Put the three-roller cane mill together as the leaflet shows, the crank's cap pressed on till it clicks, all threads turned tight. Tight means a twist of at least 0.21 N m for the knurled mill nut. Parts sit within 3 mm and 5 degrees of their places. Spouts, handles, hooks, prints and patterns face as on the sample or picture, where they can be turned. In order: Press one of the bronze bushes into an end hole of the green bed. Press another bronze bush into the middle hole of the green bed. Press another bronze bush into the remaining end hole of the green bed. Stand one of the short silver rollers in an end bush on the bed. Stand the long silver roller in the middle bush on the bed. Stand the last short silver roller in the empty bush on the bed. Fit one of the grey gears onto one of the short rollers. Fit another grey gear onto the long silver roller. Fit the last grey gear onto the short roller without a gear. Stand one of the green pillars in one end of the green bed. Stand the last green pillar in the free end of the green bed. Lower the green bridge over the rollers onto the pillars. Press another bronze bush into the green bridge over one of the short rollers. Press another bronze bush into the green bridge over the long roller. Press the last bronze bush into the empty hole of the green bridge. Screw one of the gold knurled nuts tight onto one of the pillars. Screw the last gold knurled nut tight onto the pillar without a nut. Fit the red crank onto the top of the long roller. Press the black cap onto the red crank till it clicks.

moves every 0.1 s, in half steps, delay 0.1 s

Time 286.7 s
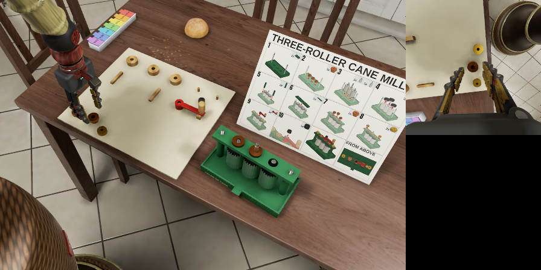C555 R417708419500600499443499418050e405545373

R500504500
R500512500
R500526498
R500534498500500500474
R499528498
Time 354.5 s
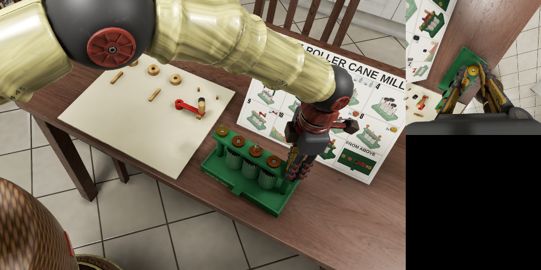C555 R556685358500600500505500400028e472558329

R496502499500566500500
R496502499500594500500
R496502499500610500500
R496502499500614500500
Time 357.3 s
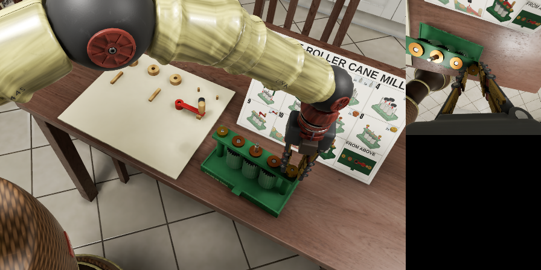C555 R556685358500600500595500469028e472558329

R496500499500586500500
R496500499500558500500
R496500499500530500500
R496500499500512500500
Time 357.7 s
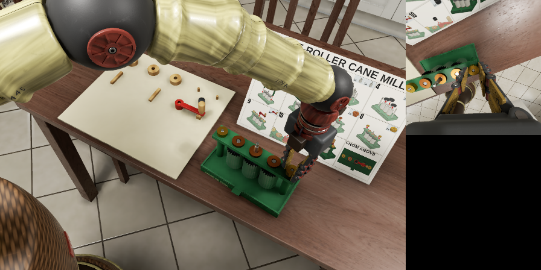C555 R556685358500600500561500421028e472558329

hold
hold
R496500499500500500510
R496500499500500500508
hold
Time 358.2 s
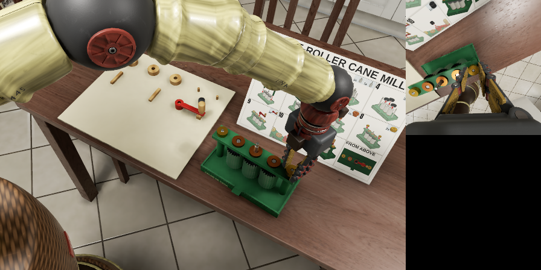C555 R556685358500600500557500418028e472558329

hold
hold
hold
R498494500500498500500
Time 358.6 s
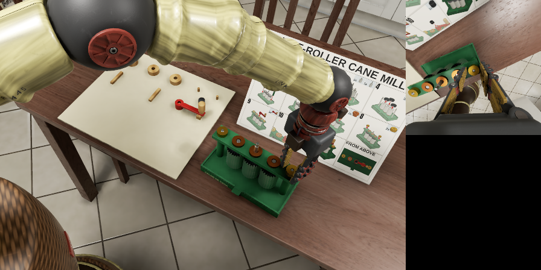C555 R556686358500600500557500418036e472558329

R498490500500484500500
R500484500500466500500
R500484498500434500500
R499490498500406500500
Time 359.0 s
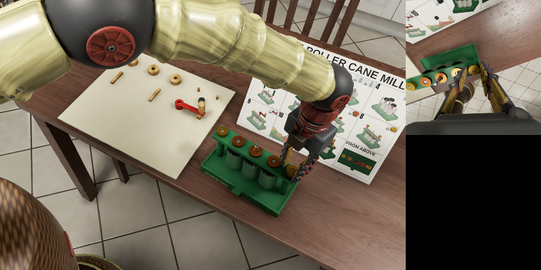C555 R556684358500600499569500428036e472558329

R497498497500392500500
R496498499500390500500
R498498500500388500500
R498496500500388500500
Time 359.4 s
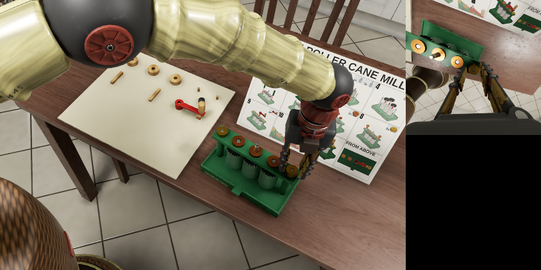C555 R556684358500600499600500493036e472557329

R499496498500388500500
R499496498500388500500
R499496498500388500500
R498498500500390500500
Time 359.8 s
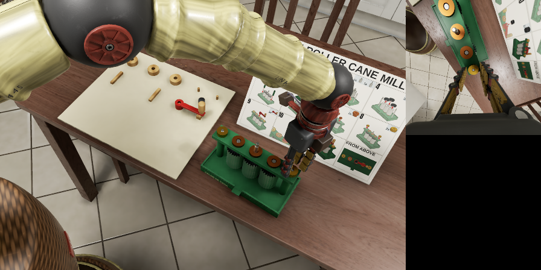C555 R556684358500600500582500558036e472557329

R498498500500390500500
R498498500500388500500
R499496498500388500500
R497496497500388500500
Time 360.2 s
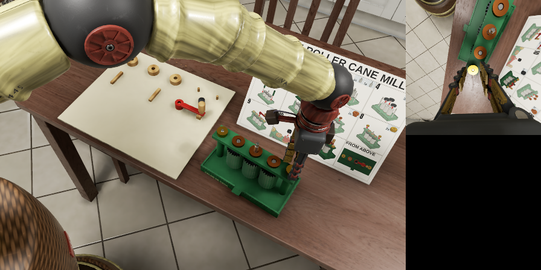C555 R556684358500600500518500598036e472557329

R497496497500388500500
R498496500500388500500
R498496500500390500500
R498496500500390500500
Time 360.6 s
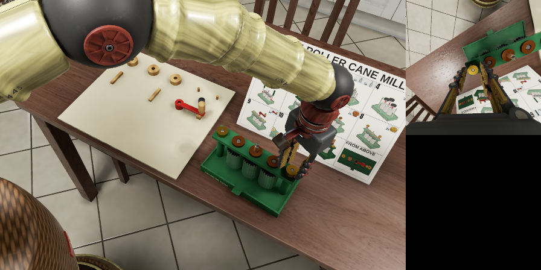C555 R556684358500600500436500577036e472557329

R499498498500388500500
R499496498500388500500
R498496500500388500500
R498496500500388500500
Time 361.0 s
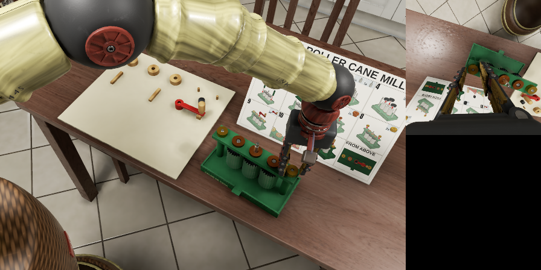C555 R556684358499600500401499511036e472557329

R498498500500388500500
R499498498500390498500
R498496500500390498500
R496494499500388500500
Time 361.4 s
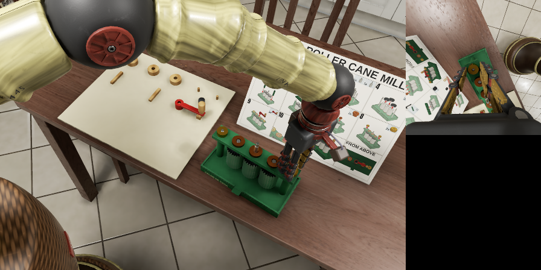C555 R556684358499600500421500438036e472557329

R498496500500388500500
R499498498500392500482
R499500498500416500500
R498502500500444500500
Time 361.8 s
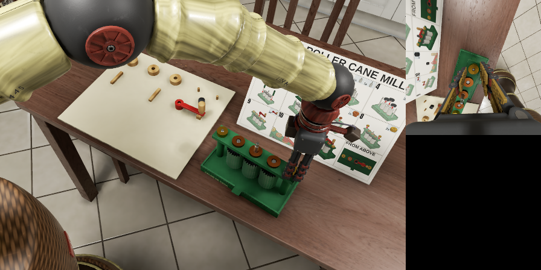C555 R556684358499600500485499401036e472557329

R498500500500472500500
hold
hold
hold
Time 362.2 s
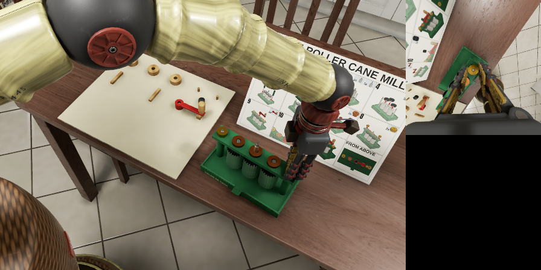C555 R556685358499600499503499400029e472558329

hold
hold
R498496500500516498500
R498496500500536498500
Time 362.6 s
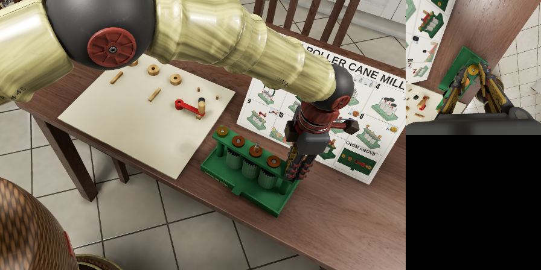C555 R556685358499600499503499400028e472558329

R498496500500568500500
R498496500500594500500
R498496500500608500500
R498496500500610500500
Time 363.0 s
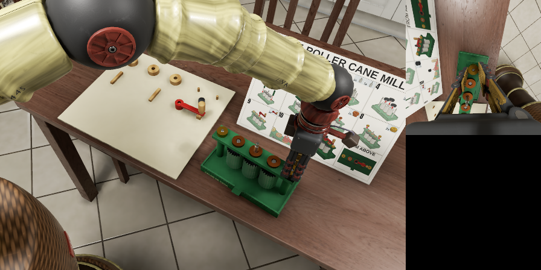C555 R556685358499600499462499408028e472558329

R498496500500612500500
R498496500500612500500
R497496497500612500500
R497496497500612500500
